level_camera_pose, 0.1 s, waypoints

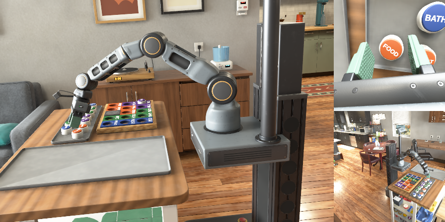R -431 418 1292, -40 91 -15, -34 0 94, 55. Base. Camera 1291, -2 29 96, 100 7 0
R392604573460591485466500594055 B500500500

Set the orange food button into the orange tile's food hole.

R392607573461591485466500594055
